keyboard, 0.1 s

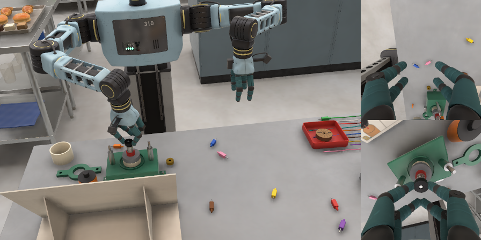R -205 726 961, 5 99 16, -95 0 32, 20, tips 19 -18 130, 19 18 131, -19 5 127, -19 -6 127. L 164 649 1081, 0 100 0, 8 0 -100, 54, tips 19 35 131, 19 -35 131, -19 -35 131, -19 34 131. Base. Camera 885, -3 57 82, 100 6 0

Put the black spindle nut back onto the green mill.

R> d3 r1 s3 e13 x14
